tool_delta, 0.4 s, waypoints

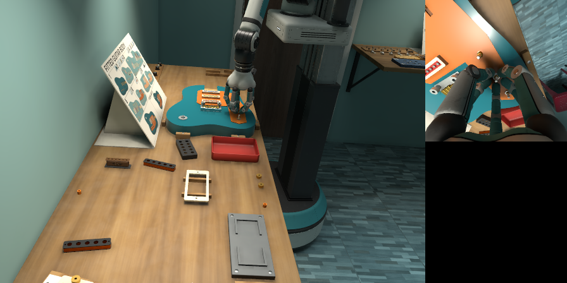R 135 537 1225, 0 100 0, 9 0 -100, 20, tips 0 -18 147, 17 -6 147, 10 14 146, -11 15 146, -17 -5 147. Base. Camera 600, 4 49 87, 100 -7 0

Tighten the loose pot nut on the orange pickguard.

R499500500500500402501t500500500i501500500m500500500r500500500l499500500 B500500500
